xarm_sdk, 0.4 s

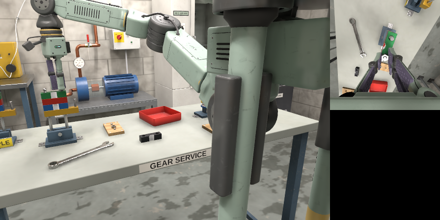R 725 310 203, 0 0 -100, 98 21 0, 16. Base. Camera -121 381 336, 84 -46 -29, -49 -87 -2
arm.set_servo_cartesian([724.9, 309.9, 202.7, -179.7, 0.2, 102.0])
arm.set_gripper_position(114)
base.move(0.0, 0.0, 0.0)

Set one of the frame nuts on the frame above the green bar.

arm.set_servo_cartesian([725.9, 311.0, 202.7, -179.7, 0.2, 96.0])
arm.set_gripper_position(193)
